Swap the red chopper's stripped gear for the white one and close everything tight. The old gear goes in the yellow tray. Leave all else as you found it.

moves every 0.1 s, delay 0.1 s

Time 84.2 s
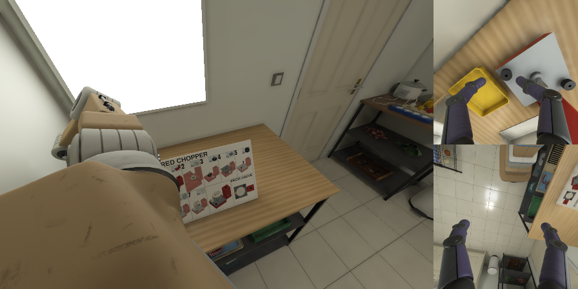C540 R600540256500600500446500584126t500426646i500574647e563483210 L378659351501600500522500598051t500525645i500458647e417550347 E557540

Li500512500
Li500512500
Lt500494499i500507499
L500499499t500484495i500521494
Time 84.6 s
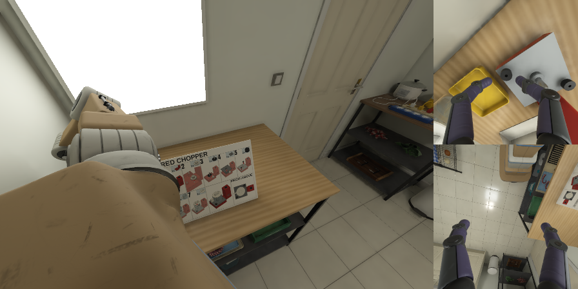C540 R600540256500600499446500584126t500426646i500574647e563483210 L378659351501600500521500598041t500526646i500469647e417550347 E557540

L500500499t500497499i500506499
L500506499t500506501i500499501
L500513499t500510503i500493503
L500515499
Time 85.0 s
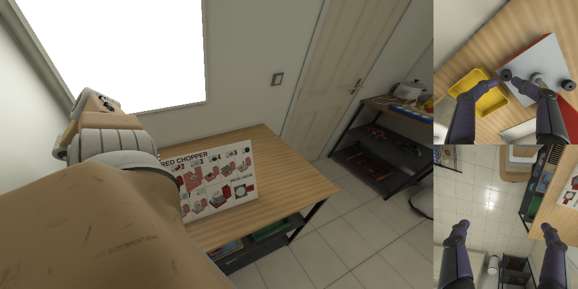C540 R600540256500600500446500584126t500426646i500574647e563483210 L378660351501600500521500598024t500520645i500479645e417551347 E557540

L500512499
L500506499
hold
hold
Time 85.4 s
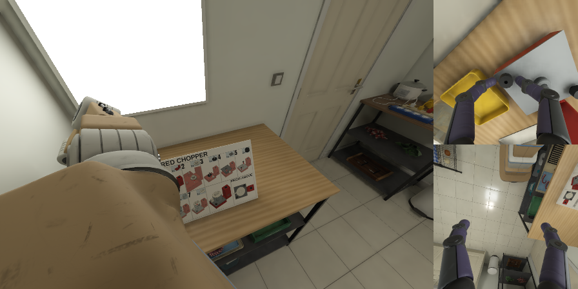C540 R600540256500600500446500584126t500426646i500574647e563483210 L378666352501600500521500598033t500525646i500475646e416555345 E557540

hold
Lt500494500i500505500
hold
Lt500494500i500505500
Lt500494500i500505500
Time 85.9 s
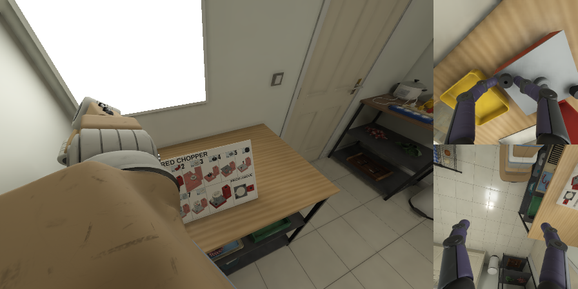C540 R600540256500600500446500584126t500426646i500574647e563483210 L378666352501600500521500598026t500521646i500478647e416555345 E557540

Lt500499500i500505500
L500499498t500498499i500501500
Lt500493497i500508497
Lt500487495i500515494
L500499498500496500500t500485494i500519492
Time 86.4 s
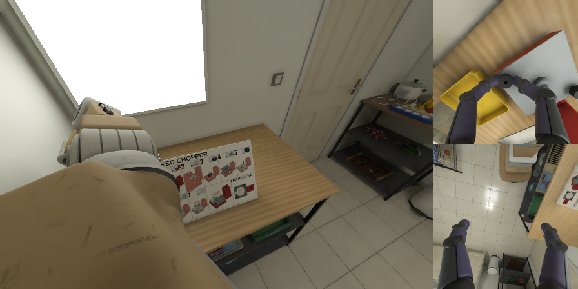C540 R600540256500600499446500584126t500426646i500574647e563483210 L378666352501600500521499598020t500519646i500482646e416555345 E557540

L500498498500477500500
L500498498500455500500
L500498498499444500500
L500498498499442500500
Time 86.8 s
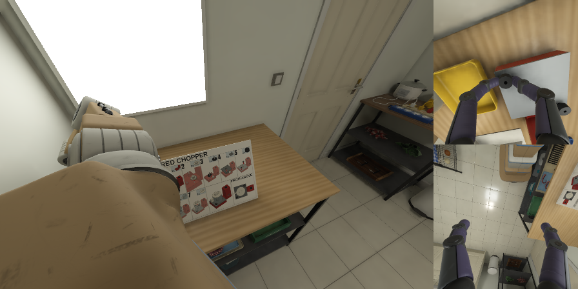C540 R600540256500600499446500584126t500426646i500574647e563483210 L378666352500600500478500598019t500518646i500482646e416555345 E557540

L500498498500443500500
L500498498500442500500
L500498499500442500500
L500498499500442500500
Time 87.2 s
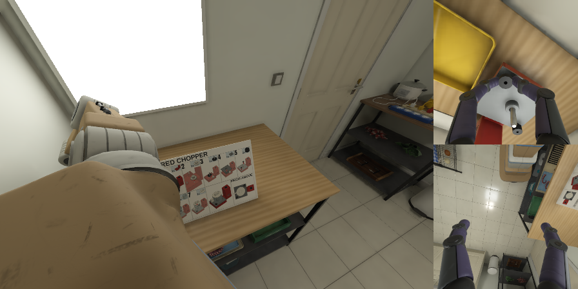C540 R600540256500600499446500584126t500426646i500574647e563483210 L378666351500600500412500548019t500518646i500482646e415554345 E557540

L500498499500441500500
L500498499500442500500
L500498499500443500500
L500498499500442500500
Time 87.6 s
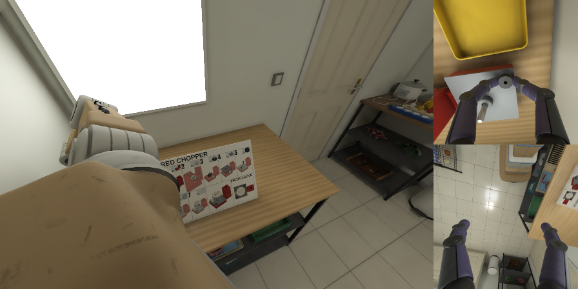C540 R600540256500600500446500584126t500426646i500574647e563483210 L378666352500600500406500466019t500517646i500482646e415554345 E557540

L500498499500441500500
L500498499500442500500
L500498499501442500500
L500498499501445500500
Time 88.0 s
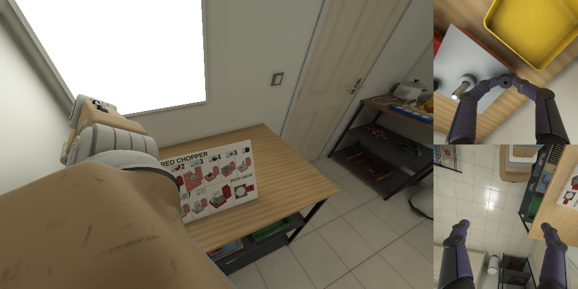C540 R600540256500600500446500584126t500426646i500574647e563483210 L378666352500600500463500407019t500518646i500482646e415553345 E557540

L500498499500466499500
L499498499500487499500
hold
hold
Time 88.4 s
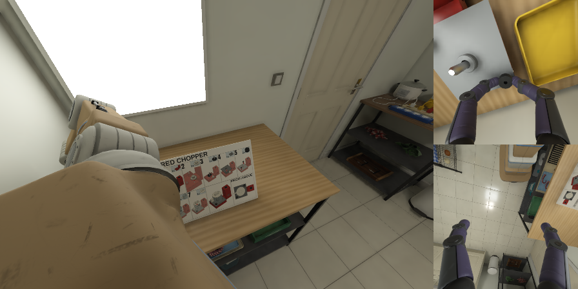C540 R600540256500600499446500584126t500426646i500574647e563483210 L378666352501600500504500400019t500518646i500482646e414553345 E557540

Lt500490496i500514495
L500498499500504501500t500496499i500505499
L500498499500519501500t500501500i500499500
L500498499500536500500t500503500i500497500
L500498498500549499500t500504500i500495500
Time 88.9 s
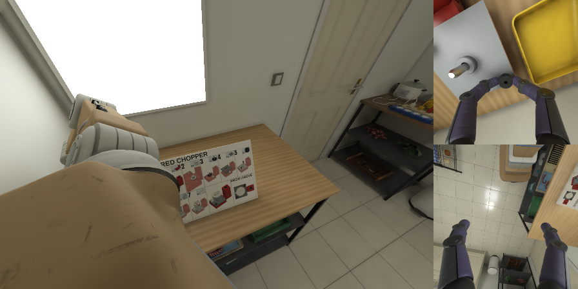C540 R600540256500600499446500584126t500426646i500574647e563483210 L378666352500600500493500400021t500519646i500481646e414553345 E557540

L499498498500557500500t500506500i500494500
L500499498501561500500i500496500
L501499499501561500500
L500498498500560500500
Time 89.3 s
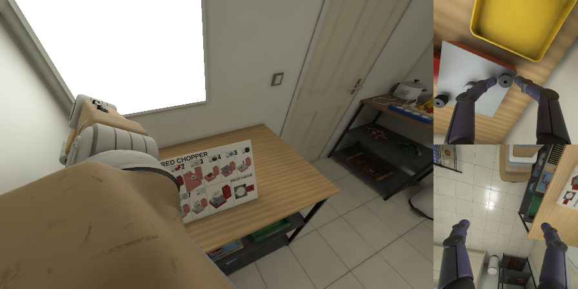C540 R600540256500600499446500584126t500426646i500574647e563483210 L378665352500600500424500435033t500525646i500476646e415553345 E557540

L500498498500562500500t500499500
L500499498500561500500t500499500
L500499498500561500500
L500498499500561500500
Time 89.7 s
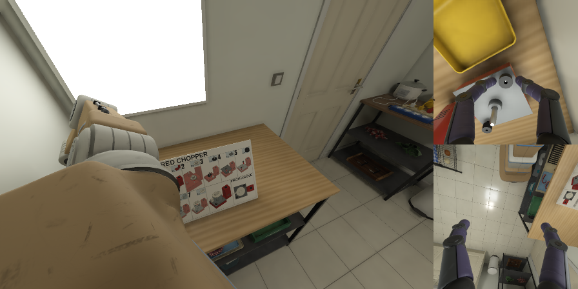C540 R600540256500600500446500584126t500426646i500574647e563483210 L378665352500600500402500517034t500525646i500475646e415554345 E557540

L500498499500560500500
L500498499501561500500
L500499498501561500500
L500499498500561500500e503505501
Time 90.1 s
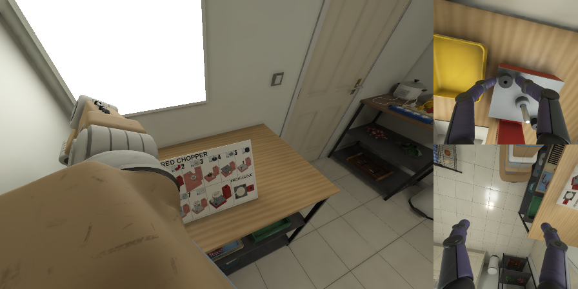C540 R600540256500600500446500584126t500426646i500574647e563483210 L378665352500600500451500587033t500525646i500475646e415554345 E557540

L500498499500561500500
L500498499501561500500
L499498499501561500500
L500499498500561500500
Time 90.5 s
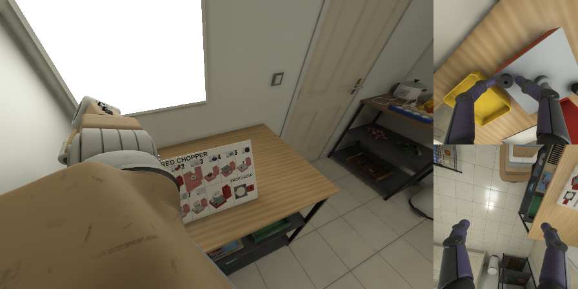C540 R600540256500600499446500584126t500426646i500574647e563483210 L378665352500600500537500593033t500525646i500475646e416555345 E557540

L500499498500561500500
L500498498501560500500
L500498499501561500500
L500498499500560500500
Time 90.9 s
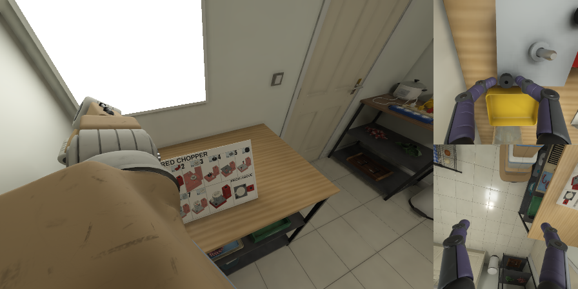C540 R600540256500600499446500584126t500426646i500574647e563483210 L378665351500600500596500529033t500525646i500475646e416555346 E557540

L500499499500561500500
L501499499500561500500
L501498499501556500500
L500498498500536500500
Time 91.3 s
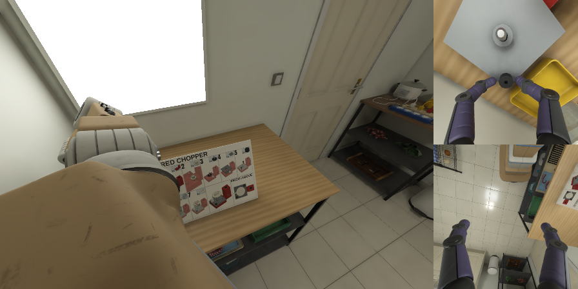C540 R600540256500600500446500584126t500426646i500574647e563483210 L378666352500600500584500445033t500525646i500475646e417556346 E557540

L500498498500514500500
hold
hold
Lt500494500i500505500
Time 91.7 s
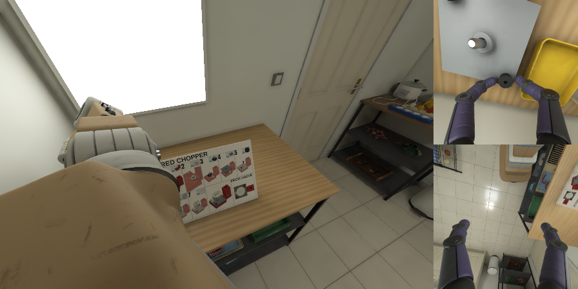C540 R600540256500600499446500584126t500426646i500574647e563483210 L378665352500600500562500421033t500525646i500475646e417556346 E557540

hold
Lt500494500
Lt500494500i500505500
Lt500499499i500505500
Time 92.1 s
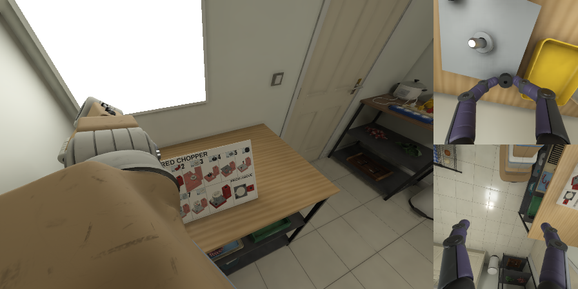C540 R600540256500600500446500584126t500426646i500574647e563483210 L378665352500600500562500421023t500519647i500480646e417556346 E557540

Lt500498499i500501500
Lt500493497i500507497
L500499499t500488496i500514495
L500499499500496500500t500485494i500519492
L500498499500476500500
L500498499500454500500
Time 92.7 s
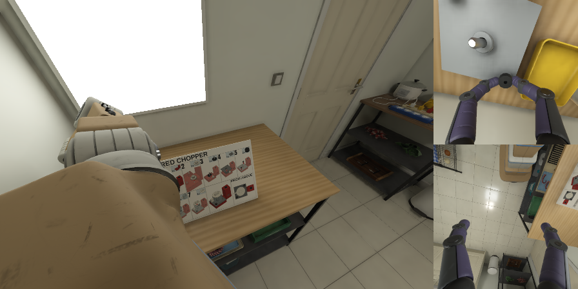C540 R600540256500600499446500584126t500426646i500574647e563483210 L378665352500600500564500423019t500518646i500482646e417556346 E557540

L500498499500443500500t500486495
L499498499500441500500
L499498499500440500500
L499498499500440500500
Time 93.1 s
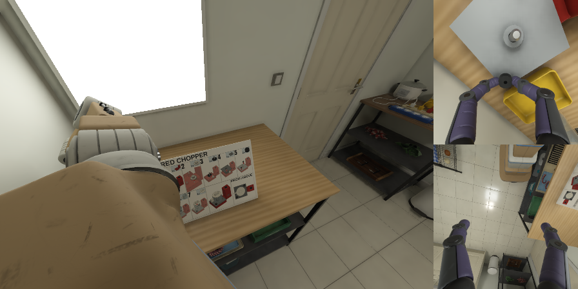C540 R600540256500600500446500584126t500426646i500574647e563483210 L378665352500600500599500487019t500517646i500482646e416555346 E557540

L499498499500440500500
L499498498500440501500
L499498498500440501500
L499498498500441500500
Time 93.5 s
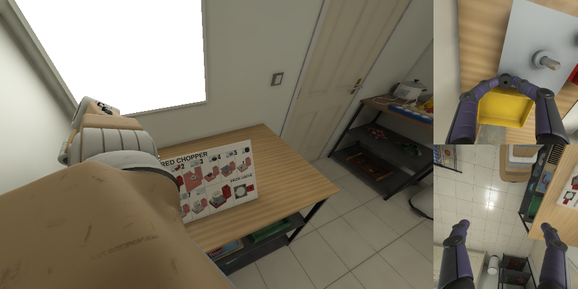C540 R600540256500600499446500584126t500426646i500574647e563483210 L378665352500600500574500567018t500518646i500482646e415555345 E557540

L499498498500441500500
L500498498500440500500
L500498498500441500500
L499498498500441500500
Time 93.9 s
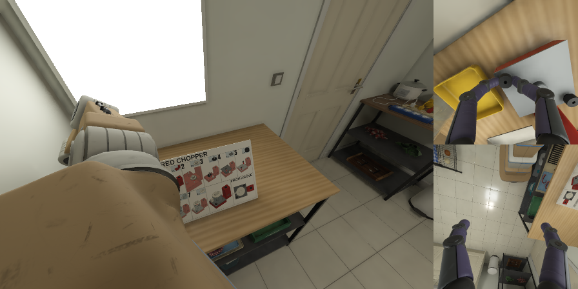C540 R600540256500600499446500584126t500426646i500574647e563483210 L378665352500600500496500600018t500517646i500482646e415554345 E557540

L500498498500440500500
L500498498499440500500
L500498498499441500500
L500498498500440500500
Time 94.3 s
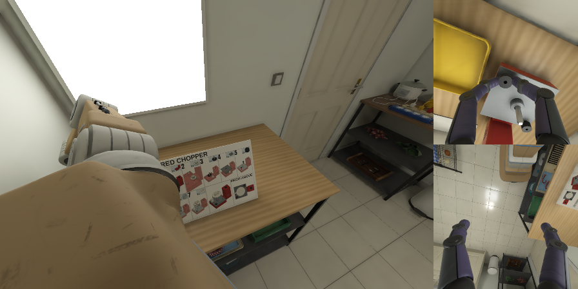C540 R600540256500600499446500584126t500426646i500574647e563483210 L378665352500600500421500562018t500517646i500482646e415554345 E557540

L500498498500441500500
L500498498500441500500
L500498498500441500500
L500498498500441500500
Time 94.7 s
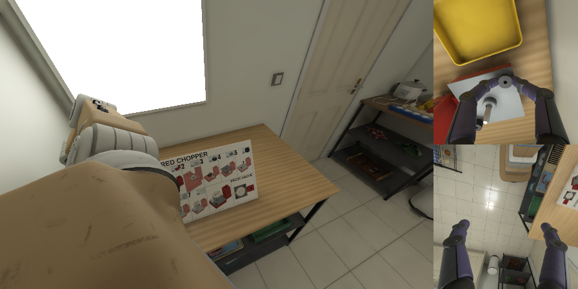C540 R600540256500600499446500584126t500426646i500574647e563483210 L378665352500600500402500479018t500517646i500482646e415553345 E557540

L500498498500440499500e501504499
L500498499501441499500
L501498499501440500500
L500498499500444500500
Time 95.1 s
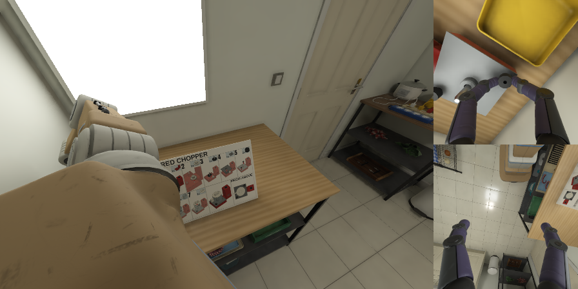C540 R600540256500600499446500584126t500426646i500574647e563483209 L378665351500600500452500412018t500517646i500482646e415554345 E557540

L500498499500464500500
hold
L500498499500498500500
hold
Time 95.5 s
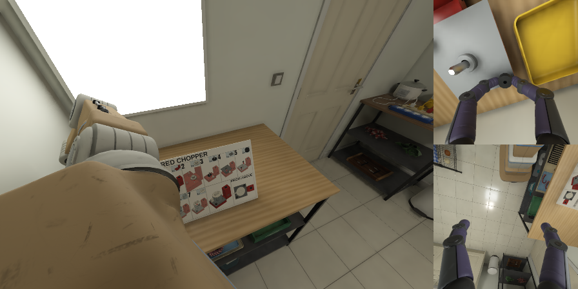C540 R600540256500600499446500584126t500426646i500574647e563483210 L378665351500600500504500400018t500517646i500482646e415553345 E557540

hold
hold
hold
L500498500
L500497500
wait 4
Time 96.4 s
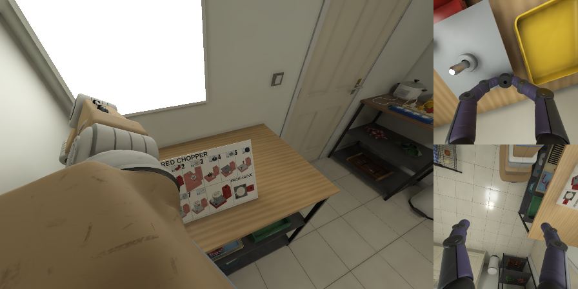C540 R600540256500600499446500584126t500426646i500574647e563483209 L378665352500600500504500400019t500517646i500482646e415553345 E557540

Lt500493498i500510497
L501498499501503500500t500499500i500501500
L501498499501519500500t500502500i500498500
L501498499500536500500t500504500i500496500
L500498499500549500500t500507499i500493500
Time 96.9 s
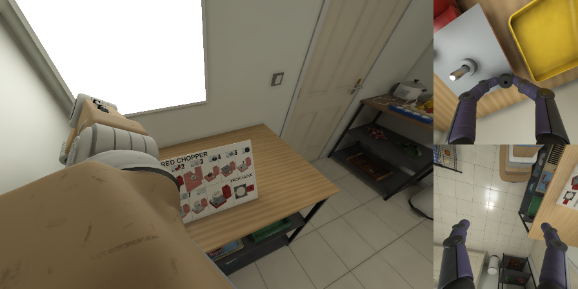C540 R600540256500600500446500584126t500426646i500574647e563483210 L378665352500600500485500401023t500520647i500480646e415553345 E557540

L499498498500557500500t500507499
L499499498500560500500t500504499i500497500
L499499498500560500500t500501500
L500499498500560500500t500499500i500501500
